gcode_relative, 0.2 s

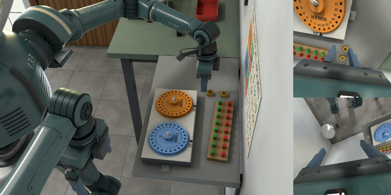R 344 -92 247, 0 0 -100, 0 100 0, 110. L 469 419 68, 0 0 -100, -15 99 0, 38. Base. Camera 653 -404 885, -31 62 -72, 93 36 -9

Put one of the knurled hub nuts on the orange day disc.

T2 G91 G1 X11.5 Y14.1 Z-15.9 A0.0 B-0.1 C1.8 S38.2
